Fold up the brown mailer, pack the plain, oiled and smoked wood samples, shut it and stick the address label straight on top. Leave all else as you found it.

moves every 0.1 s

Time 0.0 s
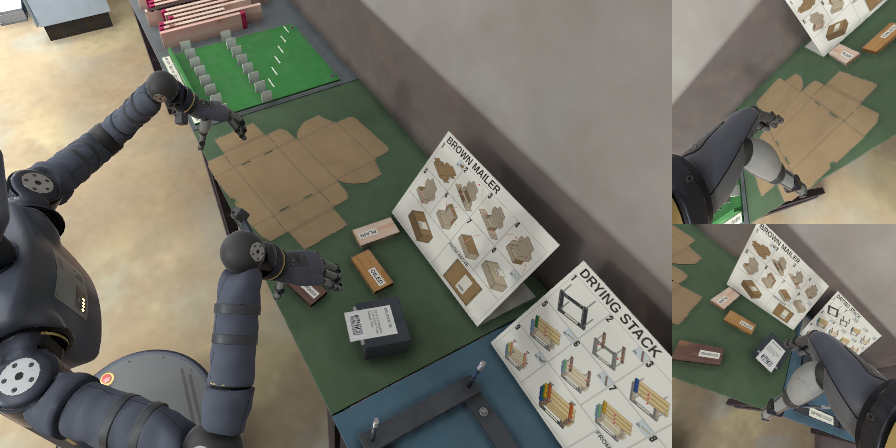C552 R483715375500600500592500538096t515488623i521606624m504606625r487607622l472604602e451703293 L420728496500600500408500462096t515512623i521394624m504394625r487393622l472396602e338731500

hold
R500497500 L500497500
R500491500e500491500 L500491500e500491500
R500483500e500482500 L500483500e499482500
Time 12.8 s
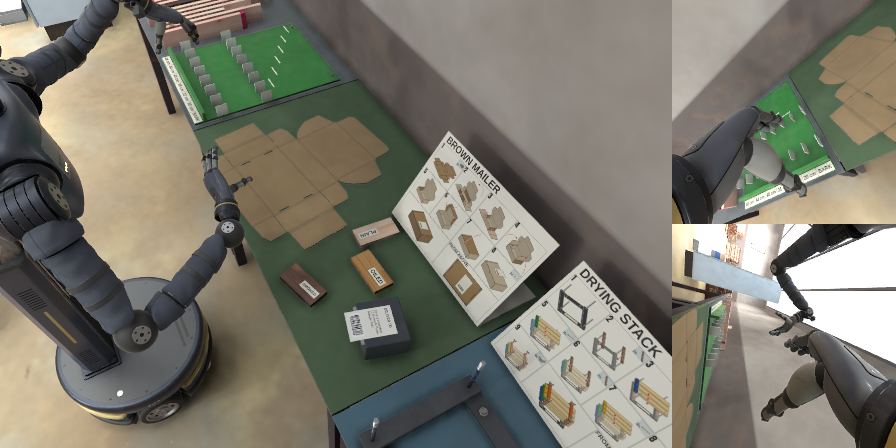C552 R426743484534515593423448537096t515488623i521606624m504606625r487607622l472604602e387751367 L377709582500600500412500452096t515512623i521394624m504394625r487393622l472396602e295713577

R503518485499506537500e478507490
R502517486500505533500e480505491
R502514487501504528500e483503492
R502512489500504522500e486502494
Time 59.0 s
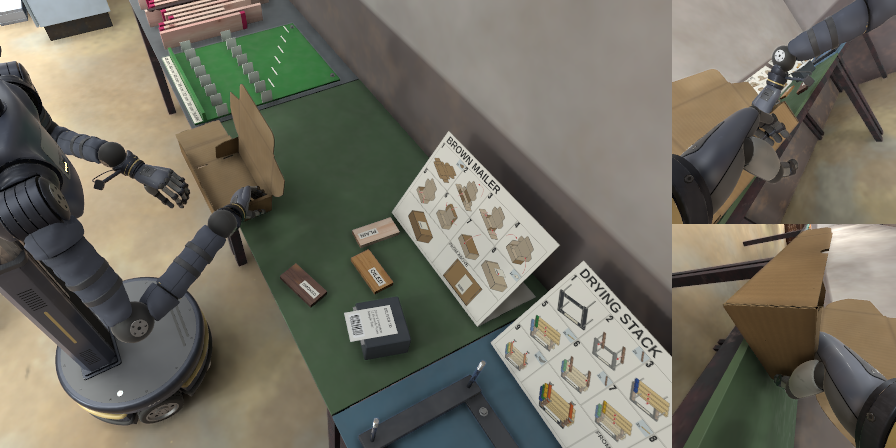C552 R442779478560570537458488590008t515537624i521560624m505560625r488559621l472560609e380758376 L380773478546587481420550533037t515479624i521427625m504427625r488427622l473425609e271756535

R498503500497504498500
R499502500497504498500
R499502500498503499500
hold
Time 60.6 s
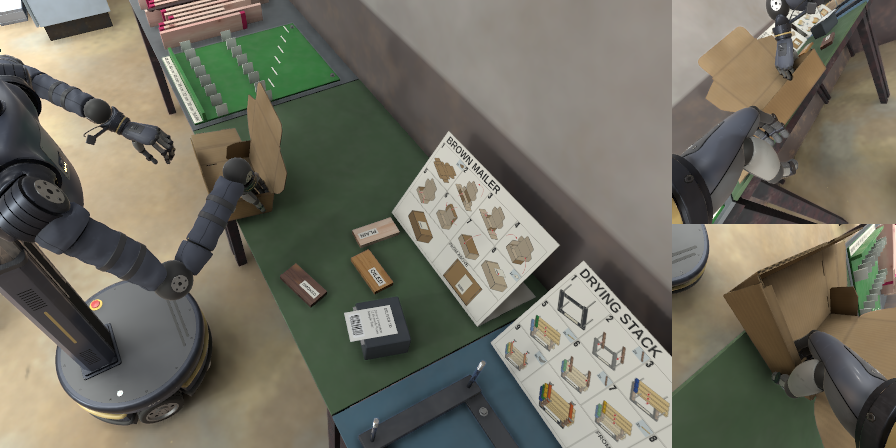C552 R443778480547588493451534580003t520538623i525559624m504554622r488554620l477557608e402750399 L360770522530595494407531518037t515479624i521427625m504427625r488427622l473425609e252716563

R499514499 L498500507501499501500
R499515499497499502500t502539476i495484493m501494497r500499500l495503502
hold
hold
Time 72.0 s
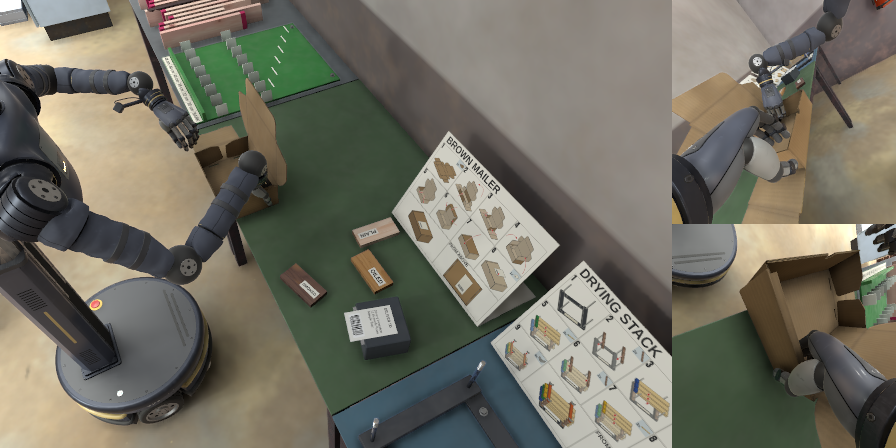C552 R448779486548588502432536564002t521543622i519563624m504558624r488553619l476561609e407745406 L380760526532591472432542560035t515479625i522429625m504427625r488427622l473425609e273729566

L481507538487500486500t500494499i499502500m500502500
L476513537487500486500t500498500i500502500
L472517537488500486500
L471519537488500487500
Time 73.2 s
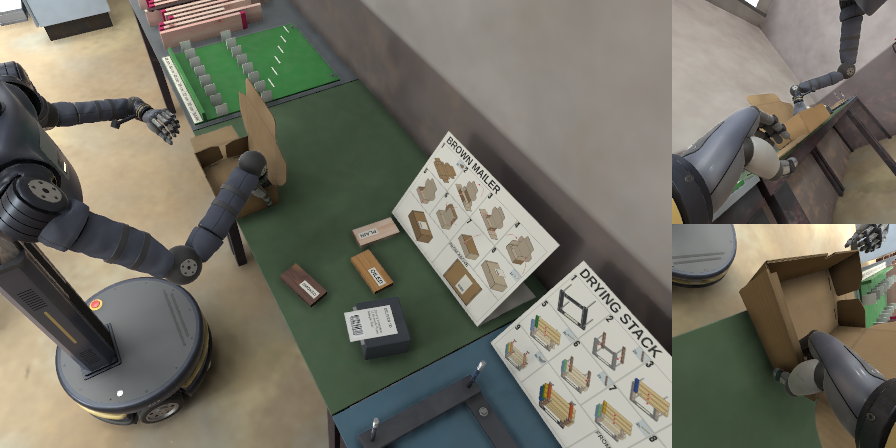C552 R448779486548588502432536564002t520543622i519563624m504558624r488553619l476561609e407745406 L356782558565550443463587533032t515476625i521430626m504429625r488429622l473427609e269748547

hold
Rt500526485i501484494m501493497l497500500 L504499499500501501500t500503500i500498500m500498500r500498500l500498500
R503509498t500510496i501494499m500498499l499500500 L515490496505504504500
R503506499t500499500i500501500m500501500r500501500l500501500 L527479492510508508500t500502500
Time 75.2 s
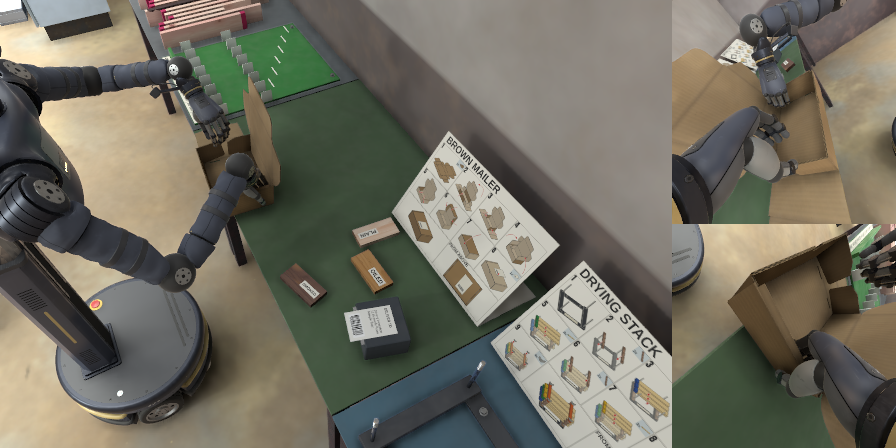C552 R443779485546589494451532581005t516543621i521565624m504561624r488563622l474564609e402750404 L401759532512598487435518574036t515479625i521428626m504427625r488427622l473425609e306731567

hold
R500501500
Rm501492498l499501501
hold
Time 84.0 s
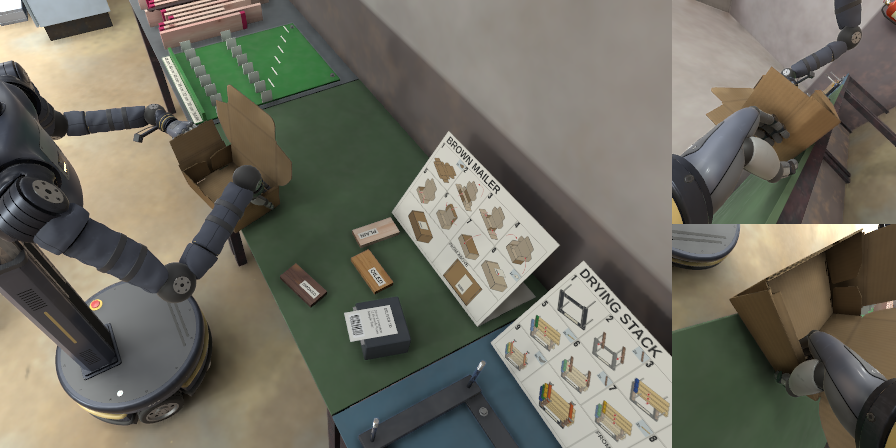C552 R448780482555582516430535562003t517542623i520562624m504559624r487559622l473561609e405747396 L388775533566563459461576552036t515479625i521428626m504428625r488427622l473425609e276753544

L519488500517502497500e510491516
L515485500514501497500e507491515
L512481502511500497500e504491514
L509478502509500498500
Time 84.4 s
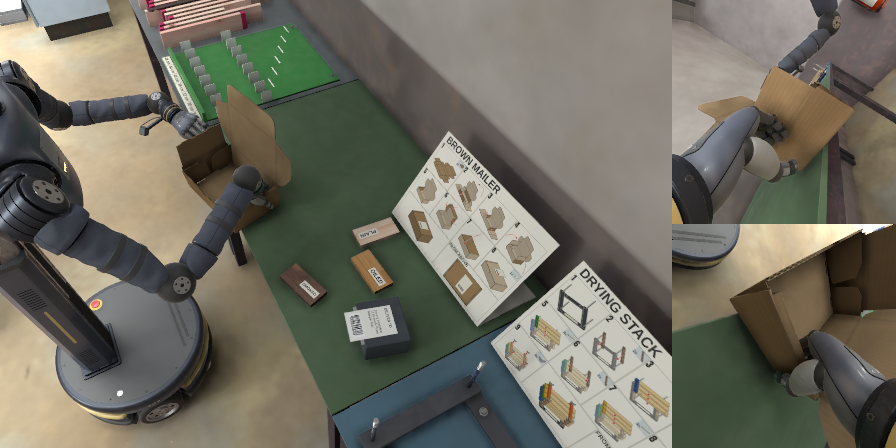C552 R448780482555582516430535562003t517542623i520562624m504559624r487559622l473561609e405747396 L394769533568567471465565567036t515479625i521428626m504427625r488427622l473425609e279749550

L509478501507500498500
L514486495505500498500
L519494488504499499500m500499501
L519500486504499499500
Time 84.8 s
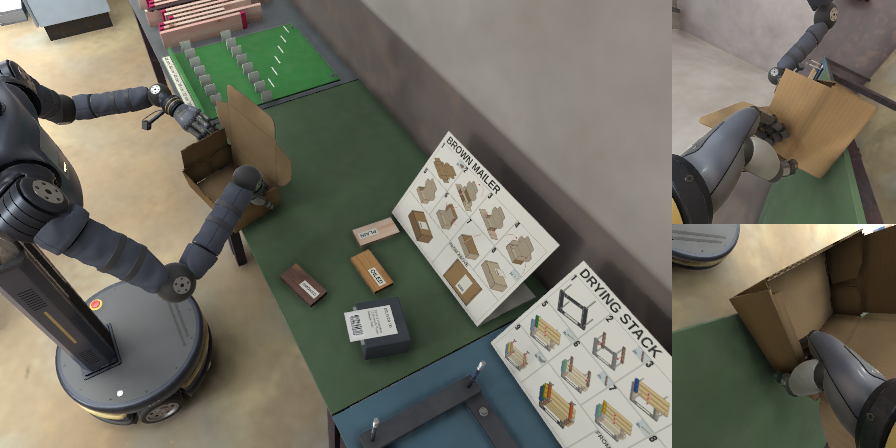C552 R448780482555582516430535562003t517542623i520562624m504559624r487559622l473561609e405747396 L400761531570568479466559574036t515479625i521430625m504426625r488427622l473425609e283748553

L516505488504499498500
L515511490507498499500i500494501m500501500
L514514491509498500500i500491502
L510510494i500491502
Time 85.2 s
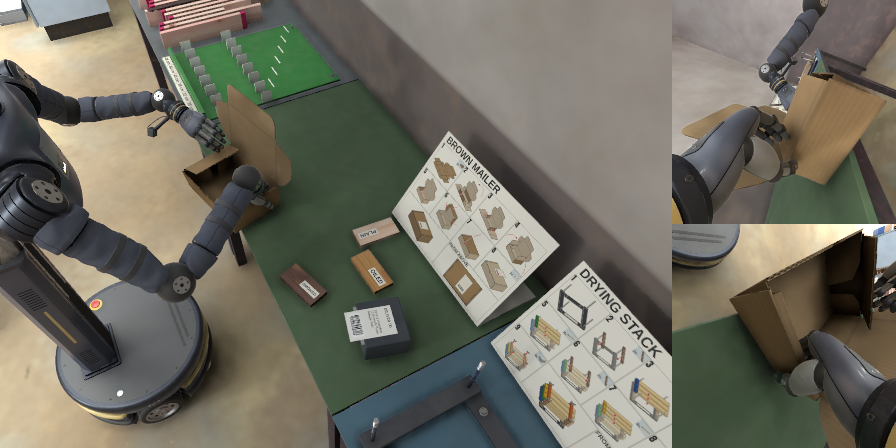C552 R448780482555582516430535562003t517542623i520562624m504559624r487559622l473561609e405747396 L405763527572568487466552579036t515479625i521430625m504426626r488427622l473425609e287749553

L505506498502500500500i500493501
hold
Li501498500
Li501500500
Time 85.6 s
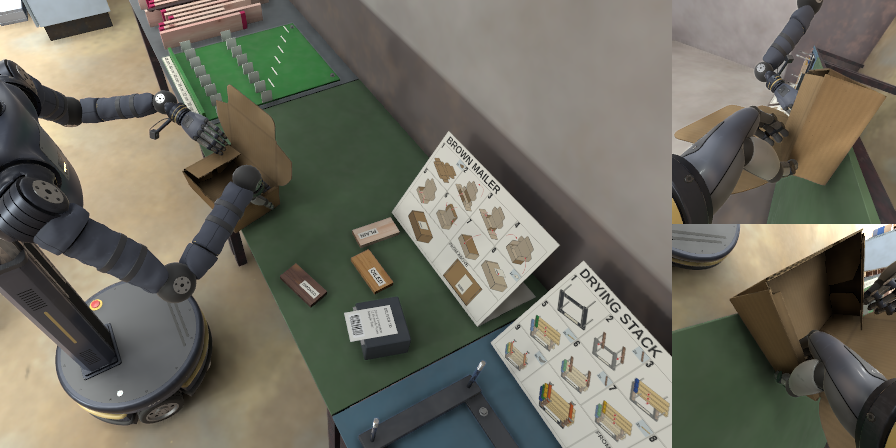C552 R448780482555582516430535562003t517542623i520562624m504559624r487559622l473561609e405747396 L406764526573568488466550579039t515479625i520424626m504427626r488427622l473425609e288749552

Li501501500
Li501502500
hold
Li501502500
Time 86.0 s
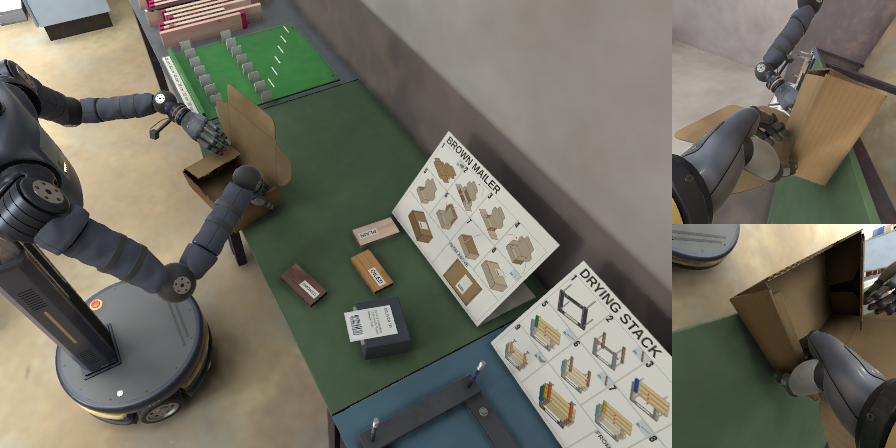C552 R448780482555582516430535562003t517542623i520562624m504559624r487559622l473561609e405747396 L406764526573568488466551579038t515479625i521425626m504427626r488427622l473425609e288749552

Li501503500
L501503500500500501500i501503499
Li501503499
Li501503499
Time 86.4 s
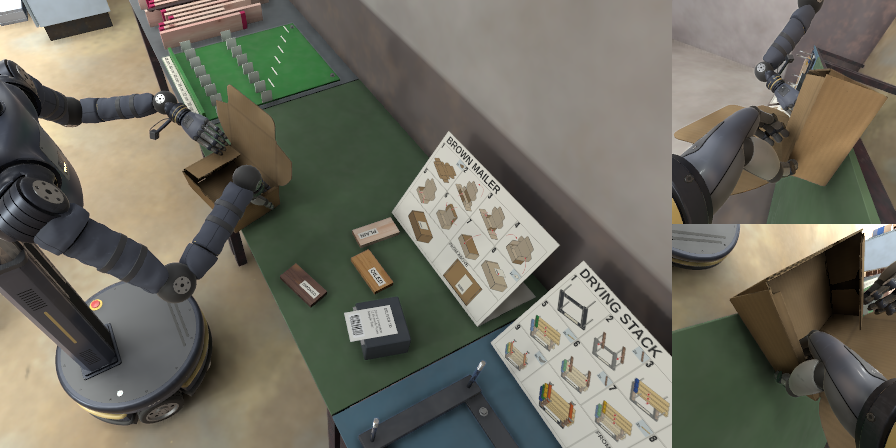C552 R448780482555582516430535562003t517542623i520562624m504559624r487559622l473561609e405747396 L407764526573568488466551579038t515479625i521426625m504427626r488427622l473425609e288749552

hold
Li500503500
Li500503500
L500505501501499502500t500498500i500504500m500503500r500502500l499502500
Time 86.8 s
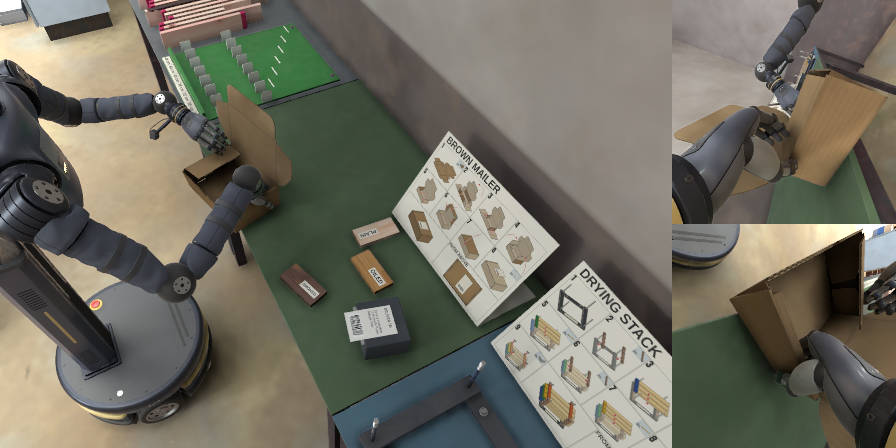C552 R448780482555582516430535562003t517542623i520562624m504559624r487559622l473561609e405747396 L407764526573568488466551579037t515479625i521427625m504427626r488427622l473425609e288749552

L499510499506496505500t501491499m500503499
L498514497510493509500t502482496i500509498m500506498l500502500
L499513497511491511500t501483495i500509498r500505500l500505500
L500512497509490513500t502490498i500508499
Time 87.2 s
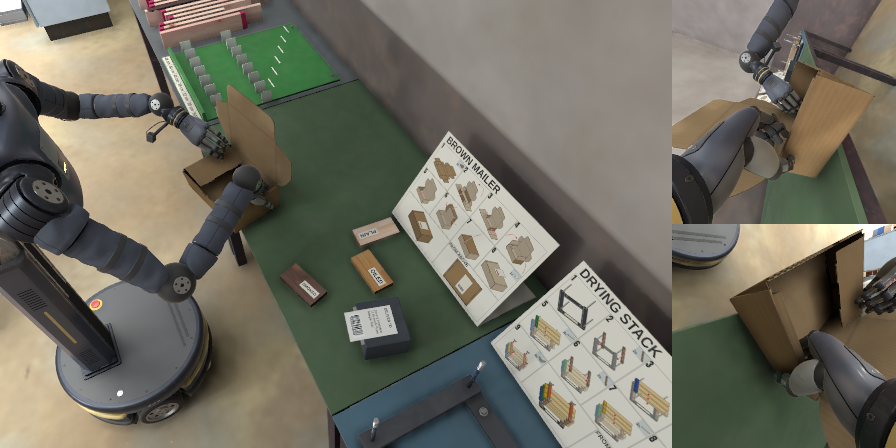C552 R448780482555582516430535562003t517542623i520562624m504559624r487559622l473561609e405747396 L406767526567574501456539581026t514471623i521427625m504432624r488429622l472427609e288746556

L502512498508490514500t503498499i500505499m500499500r500501500l500501500
L503513498508490514500t503507501i500501500m500495501r500495500l500495500
L504516499507491515500t502512502i501497501m500493502r500493500l500493500
L504516500506492516500t500512502i501496501m500494501r500493500l500494500
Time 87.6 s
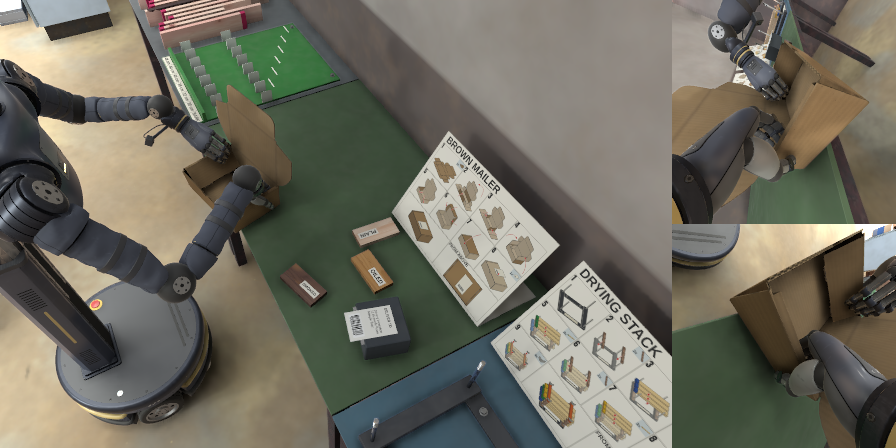C552 R448780482555582516430535562003t517542623i520562624m504559624r487559622l473561609e405747396 L405771525550584519439520576029t515472623i520427625m504430625r488429622l472427609e294748554

L504516501504493514500t500508501r500496500
L503516501502494511500t500494500i500501500m500505500r500505500l500506500
L502516502499496509500t500493500m500501500r500505500l500506500
L501515502498498506500i500501500m500499500r500505500l500505500
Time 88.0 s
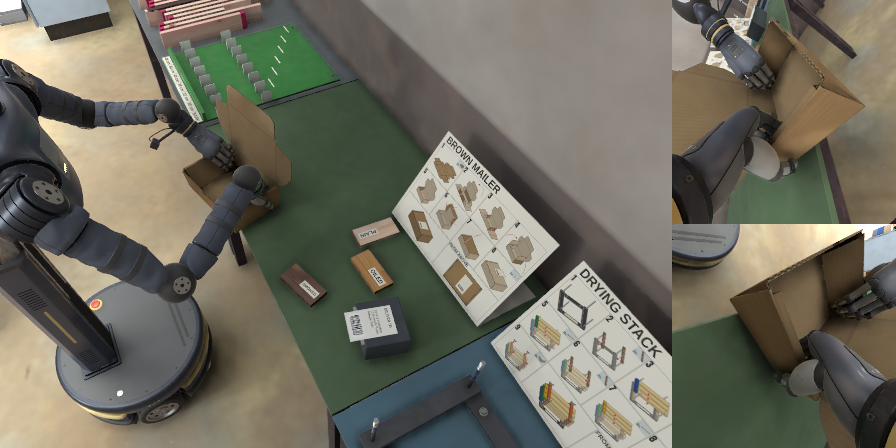C552 R448780482555582516430535562003t517542623i520562624m504559624r487559622l473561609e405747396 L406777525532591527429504571037t515477624i521423626m504427626r488428622l472427609e302750551

L501510502t500496500m500499500r500505500l500505500
L501504502499500501500t500496500r500501500l500505500
Lt500496500l500505500
L500502503t500496500l500505500
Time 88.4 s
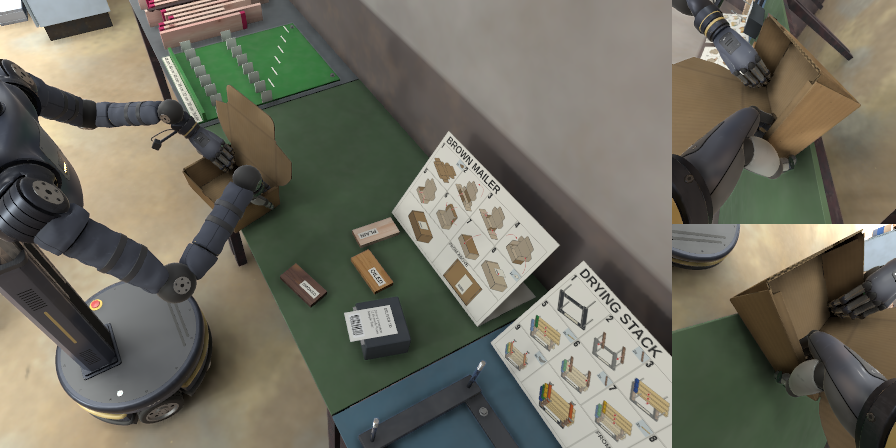C552 R448780482555582516430535562003t517542623i520562624m504559624r487559622l473561609e405747396 L406780525529592525428503570032t515472624i521424626m504425626r487429622l472433609e302750551

Lt500496500l500505500
L500502502t500496500r500501500l500499500
L500502503t500499499i500502499l500494500
L500503503t502482493i500512497m500506498r500503499
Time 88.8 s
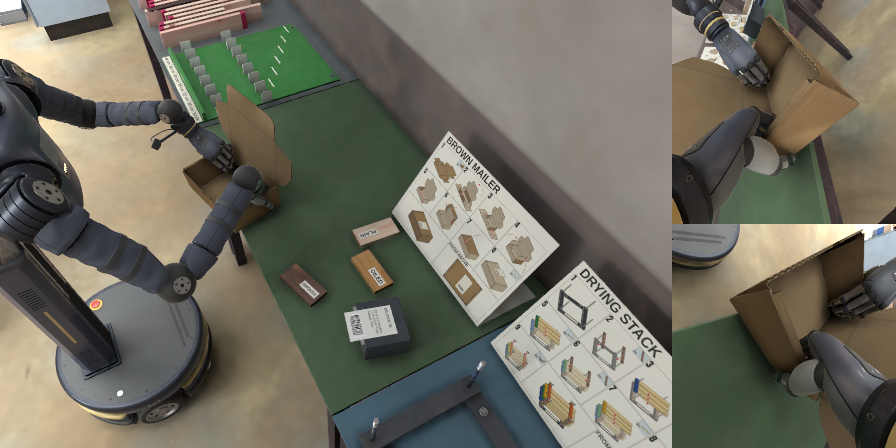C552 R448780482555582516430535562003t517542623i520562624m504559624r487559622l473561609e405747396 L405780526529593525429503570028t515468625i521424626m504425626r487428622l472433609e301750551

L499502503t504468484i499520495m500511496r501506498
L499501503t505461479i499523494m500513496r501507498
L500500502t505466481r501507499l500501500
L499500503i500520494m501511497l500503500
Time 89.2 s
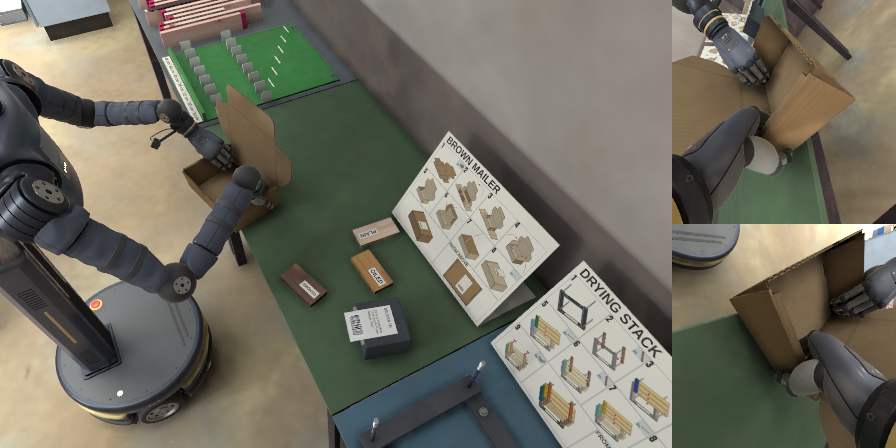C552 R448780482555582516430535562003t517542623i520562624m504559624r487559622l473561609e405747396 L404780527528593525429503570013t515459622i520431624m504430624r488431621l472430609e300750552

L499499503t505468482i500520494m501511497r500507498
L501499500m500508498r500507498l500503500
L501499500i499516495m500509498r500508498l500503499
Lt505472483i499517494m500509497
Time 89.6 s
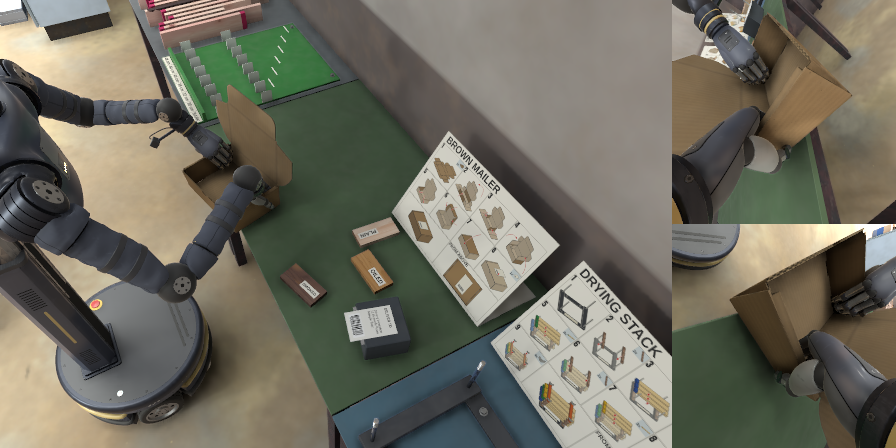C552 R448780482555582516430535562004t517542623i520562624m504559624r487559622l473561609e405747396 L404780528528593525429503570004t515455620i521437624m504435624r488434621l472432609e299749552

L501500501t505471483m501510497l501503500
Lt505470483i500517494l501502500
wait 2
L500500501
L500499501
Li499518493r500509497
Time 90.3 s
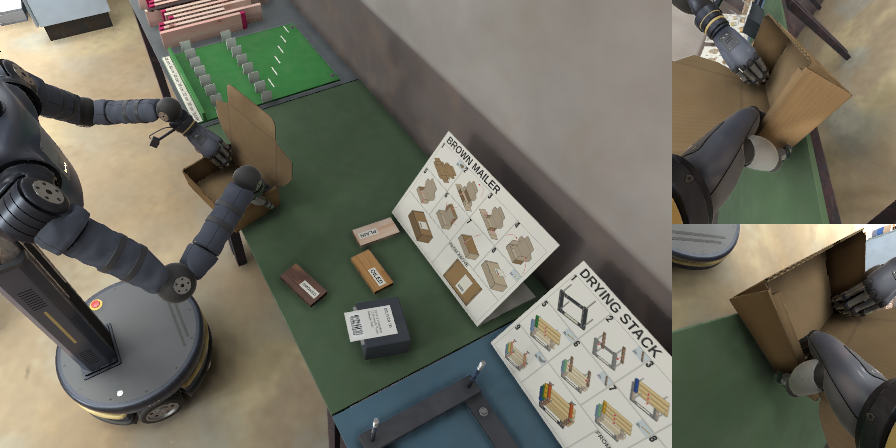C552 R448780482555582516430535562004t517542623i520562624m504559624r487559622l473561609e405747396 L404780528528593525429503570003t516454621i522437624m505435624r488434621l473433609e299749552

hold
hold
R500505500t504534480i500483494m501491496 Lt504473485i498516494r501508497
R501501500t503527486i500487496m501493497 L503500501t502480490i499512496m500507497r501507498
R507501500501503500500t501521490i500490497m500494497 L512500503501501499500t501487494i499508497m499505498r501506498
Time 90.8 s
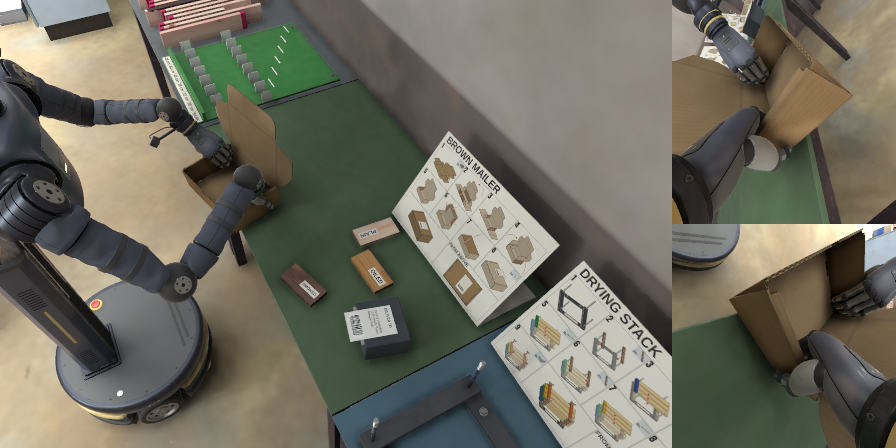C552 R448779482555582515430535562004t517542623i520563624m504560625r487559622l473561609e405747396 L404780528528593525429503570004t516455622i521437624m505435624r488434621l473433609e300749552

R513501500504506500500t500517493i500492498m500495498e496503501 L521499504503502497500t501490496i500506498m499504499l500501500
R516501499506508499500t500514494i500494498m500496498 L525499504503503496500t501493497i500504499m500503499r500505499
R517501499506507499500t500512495i500495499m500497499 L525500504503503497500t501494498i500502500m500502500r500504499
R517501500506507500500t501511496i500496499 L526500504503503497500t501494498i500501500m500501500
